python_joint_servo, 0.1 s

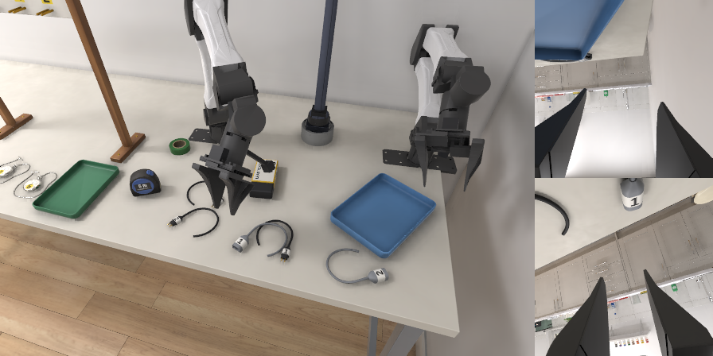R joints 31 3 115 25 122 43, 432 -153 105, 72 -19 -67, 35 93 10, 41. L joints -2 -64 156 29 82 -22, 280 302 113, 86 -10 -51, 26 93 26, 75. Camera 879 46 630, -71 -17 -68, -21 98 -2
right.servo_j([0.539, 0.045, 2.001, 0.439, 2.130, 0.745])
right.gripper.move(0.041)
left.servo_j([-0.040, -1.112, 2.715, 0.506, 1.434, -0.382])
left.gripper.move(0.075)

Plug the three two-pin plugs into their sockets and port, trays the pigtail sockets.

right.servo_j([0.629, 0.192, 1.911, 0.486, 2.227, 0.865])
